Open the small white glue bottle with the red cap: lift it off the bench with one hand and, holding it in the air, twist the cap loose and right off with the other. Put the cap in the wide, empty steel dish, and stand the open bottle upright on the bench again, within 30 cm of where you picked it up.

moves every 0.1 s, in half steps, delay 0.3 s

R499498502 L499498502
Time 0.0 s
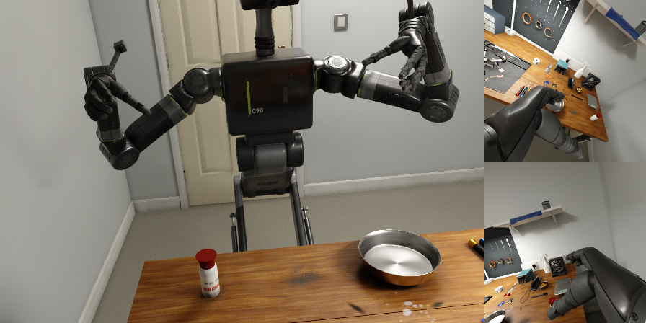C523 R436546453574544449465460415096t515488623i521606624m504606625r487607622l472604602e395601540 L577541475415543470460482590096t515512623i521394624m504394625r487393622l472396602e643581539

hold
Ri501500500r500489501l500498501
Ri502500500m501500500r500458494l502476507
R502498501m502500500r502436467l506446496 L502498501
Rm502500500r503448447l507438468
Ri501500500r502476454l504461454
Rr501496475l502487462
Rl500501484
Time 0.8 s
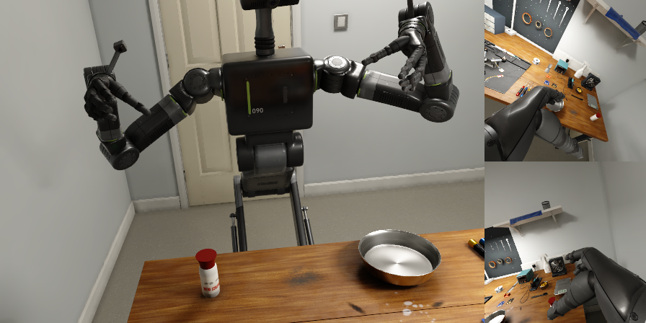C523 R436546453574544449465460415096t515488623i523605624m505606625r488552605l476565606e395601540 L577541475415543470460482590096t515512623i521394624m504394625r487393622l472396602e643581539

Ri500498501r500500496l501500495 Lr500501500
R502514492501500498500t500506501i500491501m500494500l501500497 L486502490495504495500t500494501i500506501m500506500r500506500l500504502
R505540476504502495500t500511501i500486501m500488500 L464508473490512485500t500489501i500511501m500512500r500512500l500509504
R509568459507502490500t500511501i500488500m500488500l500500499 L445514459484522475500t500489501i500512501m500512500r500512500
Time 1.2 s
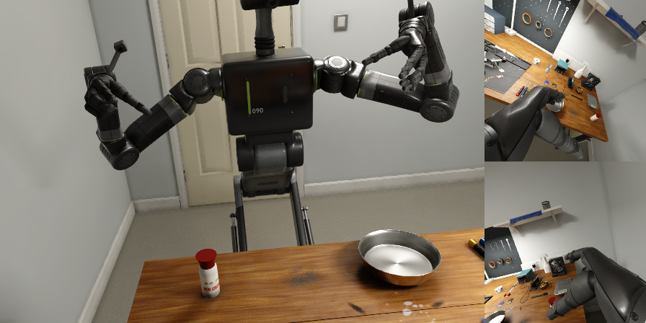C523 R436546453574544449465460415096t515488623i524605624m506606625r490540568l478539562e395601540 L577541475415543470460482590096t515512623i521394624m504394625r487393622l472396602e643581539

R513588447510504486500t500512500i500490499m500488500 L433518450481528465500t500487500i500512500m500512500r500512500
R514594442513504483500t500512500i500496500m500488500e541550495 L433518450478530461500t500488500i500511500m500512500r500512500l501505503
R516594442514504481500t500506500i500495500m500495500e544548492 L436518455476530460500t500488500i500511500m500512500r500512500l501510503
R520592445514506481500t500505500m500495500e546544490 L441518458475530462500t500495500i500501500m500501500r500506500
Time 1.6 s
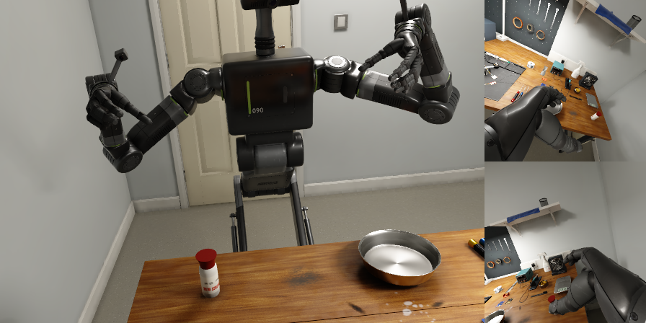C523 R438556447575542449462465414079t515499624i524591625m506595625r490540566l479539560e399607541 L569543469418551476468494595080t515501624i521406626m504405625r487405622l472404606e638581530

R522594446516506482500t500504500i500496500m500499500e546542490 L442518461475532462500t501484499i500507500m500503500r500505500l500509501
R523592446516506482500t500511500i500494500m500496500r500500498l500500498e549536489 L444518461475532462500t500497500i500504500m500504500
R527592447514506481500t500502500i500498500m500499500r500500501l501500500e549534487 L444520463476532460500t500492500i500506500m500505500l500503500
R532590447513506483500t500498500i500501500r500500501e550530485 L444522463476530460500t501482496i500512498m500510498l500501500
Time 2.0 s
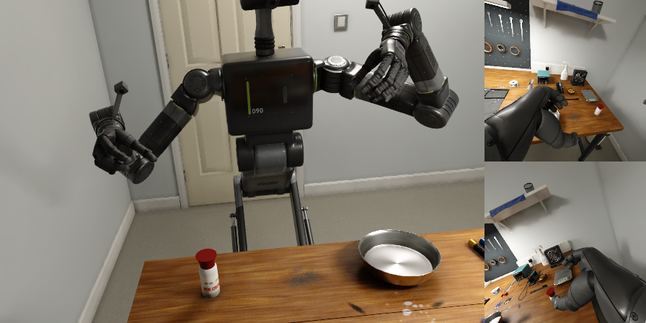C523 R441575435579537451456479413063t515507624i523585625m506586625r490540566l479539560e409616539 L557548459430570482490515598059t515489624i521416626m504415625r488417622l473414609e629579519

R534590447513504485500l500500501e551528481 L442522463475530462500t500503500i500499500m500501500
R537584448510504488500 L439524460475532462500i500497500
R545584450507502491500t500499500 L435530459475532462500
R545570457504502495500 L440530462478526467500
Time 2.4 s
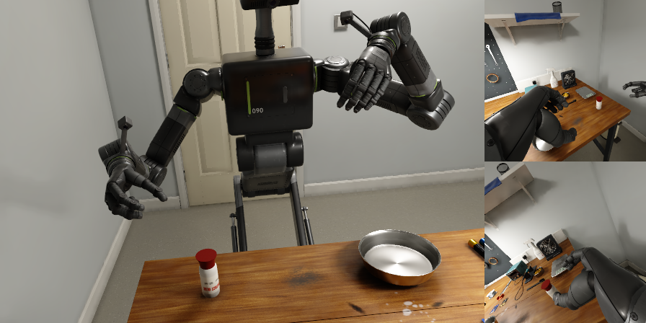C523 R447594424581532452451494413058t515511624i523583625m506584625r490540566l479539560e419622536 L546554451449584484519529594034t516474623i521426625m504423624r488420622l473417609e621577511

R542552468 L450526469482520474500
R528528483 L470516481490512485500
R514510494 L488506492
hold
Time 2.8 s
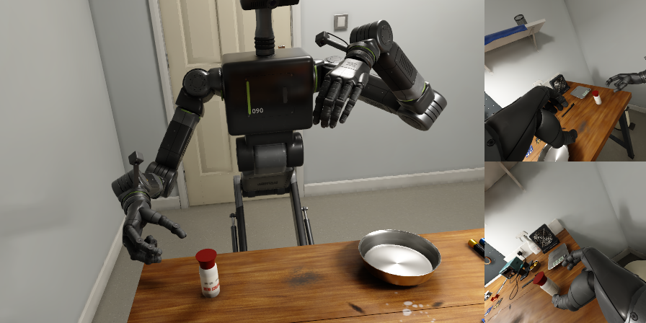C523 R456610414583529452450500414060t515509624i523584625m506584625r490540566l478539560e427625532 L534560442467592479545535582050t515486624i521420625m504420625r488420622l473418609e612574504

hold
hold
hold
hold
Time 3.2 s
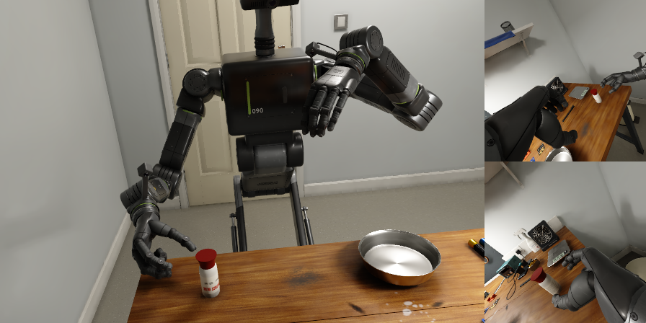C523 R458613412583529452449500414060t515509624i523584625m506584625r490540566l478539560e429626531 L531562440471593477550535579051t515486624i521420625m504420625r488420622l473418609e610574504

R499496504 L503496505
hold
hold
R501496502 L501496502
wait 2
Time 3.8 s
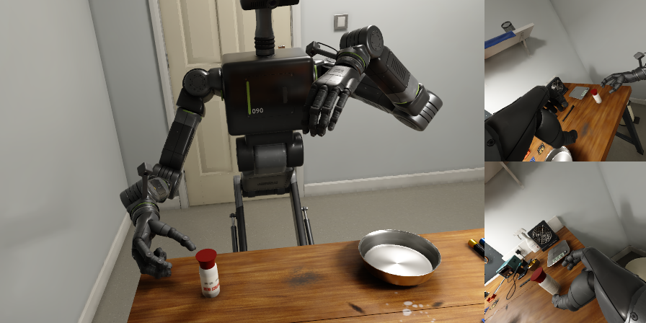C523 R458613413582529452449500414060t515509624i523584625m506584625r490540566l478539560e429626531 L532561441470593477550535579051t515486624i521420625m504420625r488420622l473418609e610574504

R519502491t500504500i500497500m500497500
R539506478498500499500t500505500i500495500m500495500e535502479
R557510468t500505500e546502469
R557510466t500501500i500499500m500499500e546498469
R549510472t500508499i500497500m500496499r500500499l501500499e539496474
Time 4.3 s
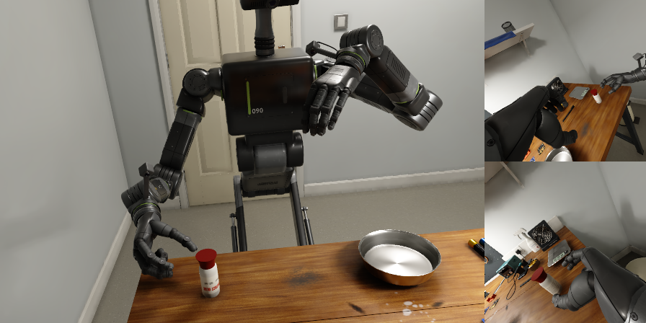C523 R462613410583529452450500414055t515512624i523582625m506582625r490540566l478539560e431626529 L531561441470593477550535579051t515486624i521420625m504420625r488420622l473418609e610574504

R536506481t500501500i500498500m500498500r500500499l501500500
R521502491t500504500i500495500m500495500r500500499
Rt500503500i500495500m500496500r500500501
Rt500504500i500495500m500495500
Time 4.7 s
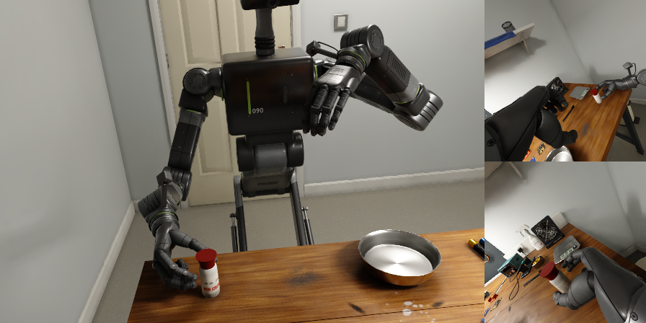C523 R471616404583529452450500414046t515517624i523578625m506578625r490540566l479539559e439625524 L532561441470593478550535579051t515486624i521420625m504420625r488420622l473418609e610574504

Rt500504500i500495500m500495500
R499498502t500503500i500495500m500495500
Rt500503500i500495500m500495500
Rt500504500i500495500m500495500
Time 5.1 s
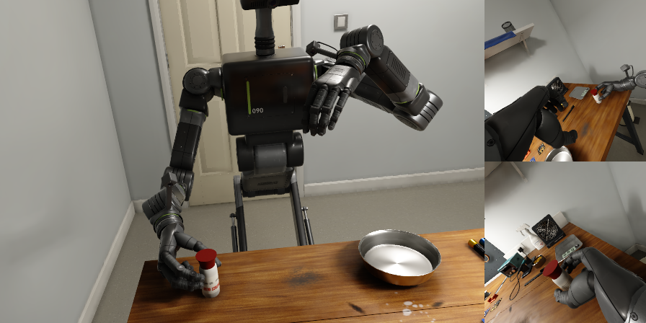C523 R472616404583529451449500414037t515520624i523573625m506573625r490540566l479539560e440625524 L532561441470593477550535579051t515486624i521420625m504420625r488420622l473418609e610574504

Ri500495500m500495500
Rt500501500i500499500m501500500
Rt501514497i499493498m500495498r500500498l500500498
Rt502528492i498488496m500489495r500500497l500500497
Rt503535487i498483494m499484493
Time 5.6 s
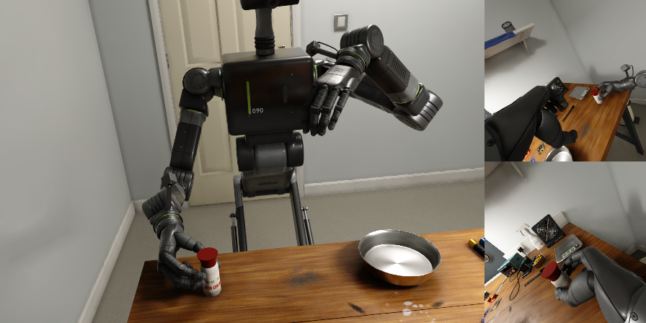C523 R472616404583529452449500414031t515522625i524568626m506568626r490540566l479539560e440625524 L532561441470593478550535579051t515486624i521420625m504420625r488420622l473418609e610574504

Rr500500497l501500497
R507482506t504534487i498481494m499483493r500500497 L498502501
R516454511t504533487l501501498 L496510499
R537432523499496504500r500500497l500501498 L493522496
R562428536497486510500 L491528495
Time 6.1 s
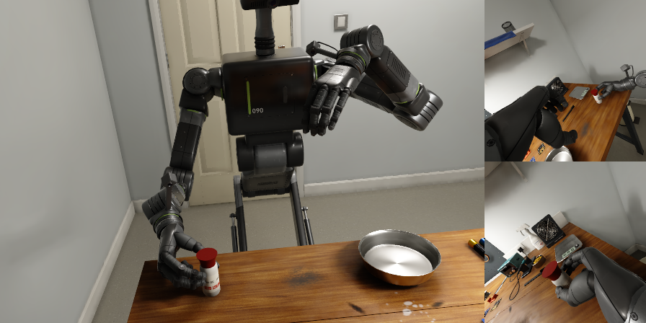C523 R472616404583529452449500414026t515526624i523567625m506567625r490540563l479539556e440625524 L532561441470593477550535579051t515486624i521420625m504420625r488420622l473418609e610574504

R584440549493476517500r500501497l500500498e505496491 L489534495e491528502
R591454553490470522500e501494490 L488538492
R593468553489466526500r500501498l500501498e497492489 L488540492
R592474551489464526500 L488538492
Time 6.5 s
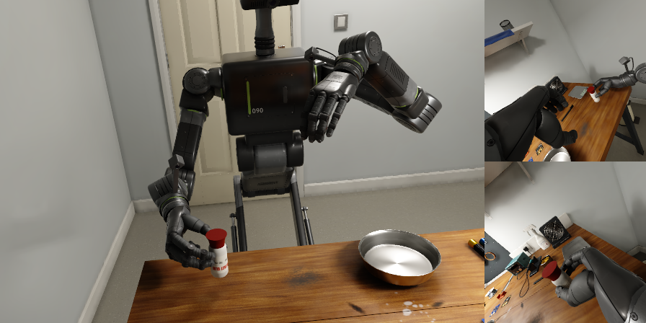C523 R484603411584533458457495410026t515526624i523567625m506567625r490540559l479540554e441625522 L530567439470593478550535579051t515486624i521420625m504420625r488420622l473418609e609577504

R593482553489466526500r500501498 L487534494
R597486554489466524500 L489528495
R591488553490470520500r499501499l500501499e515492483 L493524496
R573490543494478515500 L494518498
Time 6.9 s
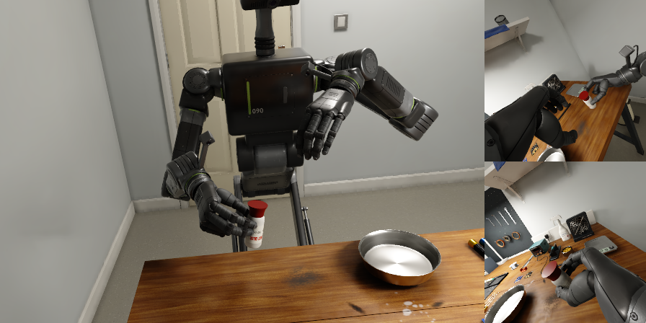C523 R500599420585544473478483404026t515526624i523567625m506567625r490541557l478541552e441623520 L527574437470593478550535579051t515486624i521420625m504420625r488420622l473418609e608582504

R548494528496488507500 L496510499
R521496514
hold
R498498501500500500500
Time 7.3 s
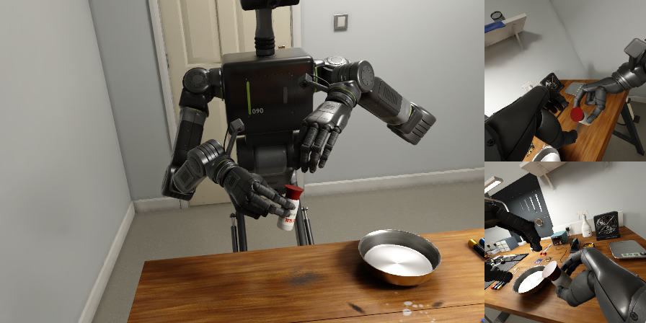C523 R517598430583554485498476403026t515525624i523567625m506567625r490542556l478542551e444622517 L526579436470593478550535579051t515486624i521420625m504420625r488420622l473418609e607584505

hold
hold
hold
R507496490 L507502491498506501500
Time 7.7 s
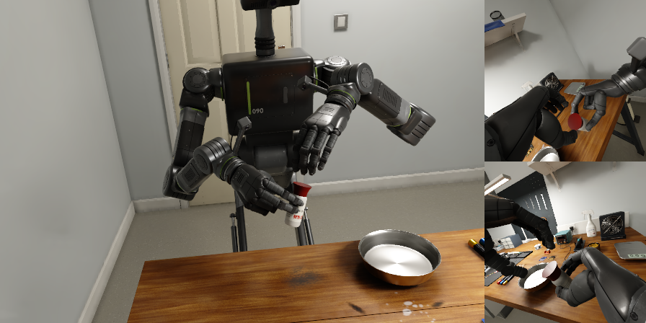C523 R518598431583555486499476403026t515525624i523567625m506567625r490542556l478542551e444622517 L526580436470593478550535579051t515486624i521420625m504420625r488420622l473418609e607584505

R515496477 L515508477494510500500
R525498463 L522518460494514498500
R528498458 L521526456494514498500
R522496467e510472472 L509532461
R512496480e495478480 L499536473t500497500i500503500m500503500r500503500l500503500e498502499
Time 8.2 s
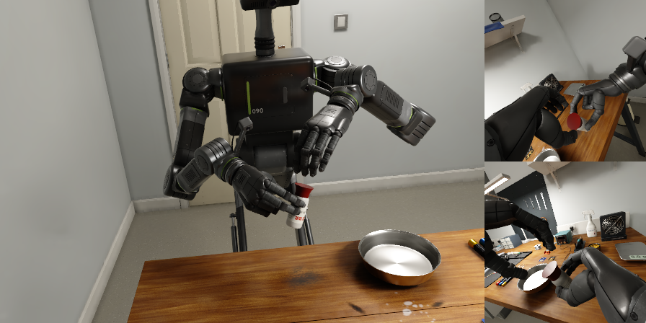C523 R520598428583555486499476403026t515525624i523567625m506567625r490542556l478542551e446620514 L527581433469592477553537576051t515486624i521420625m504420625r488420622l473418609e608585505

Re493486490 L492530485t500495500i500505500m500505500r500505500l500505500e500496500
R500498500 L493520494t500495500i500505500m500505500r500505500l500505500e502498501
L496508499t500496500i500505500m500505500r500505500l500505500
Lt500496500i500505500m500505500r500505500l500505500
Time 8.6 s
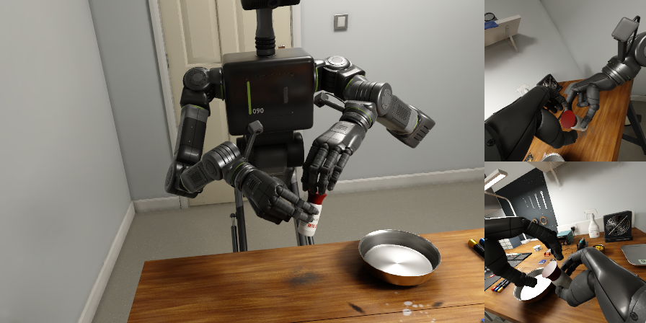C523 R524598421583555486499476403026t515525624i523567625m506567625r490542556l478542551e447616510 L529588425469592477557538573048t515485624i521422625m504422625r488421622l473419609e608585505

L499498502i500505500m500505500r500505500l500505500
Lt499496500i500505500m500505500r500505500l500505500
Lt499496500i500505500m500505500r500505500l500505500
Lt500496500i500505500m500500499r500505500l500505500
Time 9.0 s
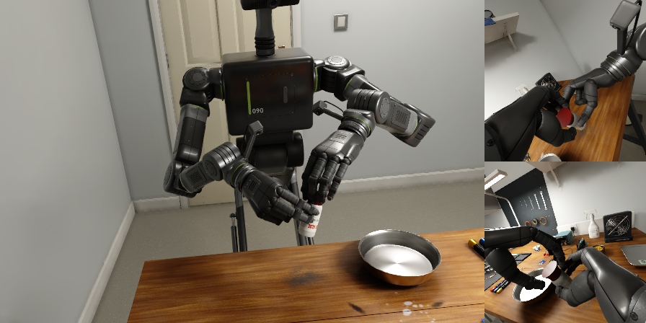C523 R524598421583555486499476403026t515525624i523567625m506567625r490542556l478542551e447615510 L529590424469592477557538573036t516480624i521428625m504428625r488427622l472426609e607585505

Lt500496500i500505500m500499500r500505500l500505500
Lt500495500i500501500r500505500l500505500
Lt500499500i500502500
Lt501491498i500507498m500503499
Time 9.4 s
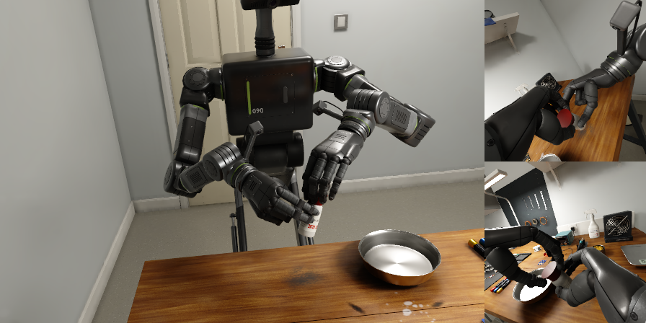C523 R524598421583555486499476403026t515525624i523566625m506566625r490542556l478542551e447616510 L528590425469592477557538573029t515475624i521433626m504430625r488434622l472432609e607585505

Lt502482494i499513496m500506498
Lt502476492i499515495m500507497
L499498502t502478493m500507498
Li499516495m500508498r500501500l500501500
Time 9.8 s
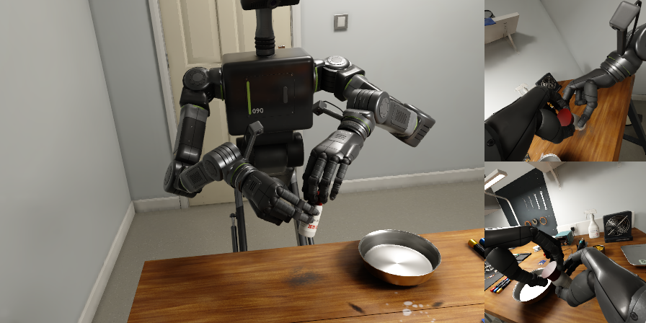C523 R524598421583555486499476403026t515525624i523567625m506566625r490542556l478542551e447616510 L528590425469592477557538573026t515473624i521434626m504430625r488438622l472436609e607585505

L499498502500498500500
L499498502501492502500
L499496502505486504500
L499496502509478507500
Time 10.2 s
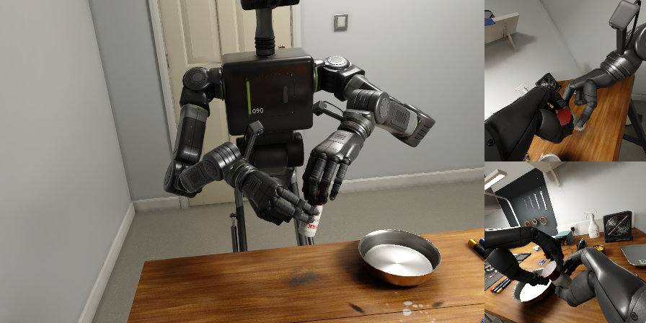C523 R524598421583555486499476403026t515525624i523567625m506566625r490542556l478542551e447615510 L528590425468592477557538573023t515471624i521435625m503431625r488438622l472436609e607585505

L499496502510470507500t504475491i499517495m501509497
L499498502514458510500t505472490i499518494m501510497
L499498502520444512500t507469487i499519493m501511496
L499498502526426518500m501512496r500501500
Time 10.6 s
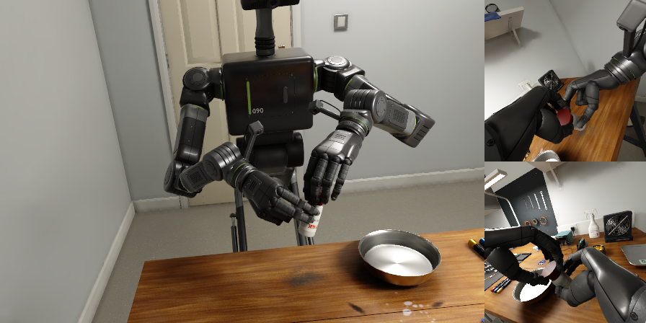C523 R524598421583555486499476403026t516525624i523567625m506566625r490542556l478542551e447615510 L528590425468592477547537580023t513471624i521435625m503430625r488439622l472437609e607586505

L500496500531410521500e439498474
L498496499535402524500t509471488r500502499e430482468
Rm500485495r500501499 L498496501535400524500e438442464
L499496502535398524500e446408464
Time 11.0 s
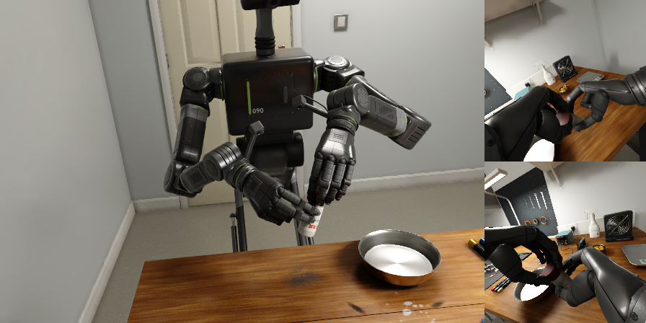C523 R525598421583555486500476403026t516525624i523567626m506566625r490542556l478542551e447615510 L528590424468592477506526596021t512469623i521437625m504430626r487438622l472437609e600587502

L501494502535400524500t503472488i499520492e443392467
L501498504537400525500e436394476
L501498504537400525500e426396483
Rt506535486i498484494m499485494 L501496502537400525500e415404493
